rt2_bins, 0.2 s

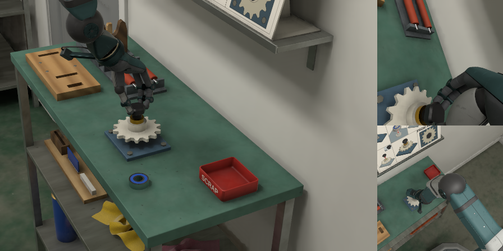R 606 66 96, 8 -29 -95, 86 51 -8, 30, tips 11 23 124, 21 68 125, 4 69 125. Camera 244 -1117 789, 33 79 -52, 93 -37 3

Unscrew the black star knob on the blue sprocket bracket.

0 128 128 128 127 128 129 214 128 123 131 128 132 130 128 130 129
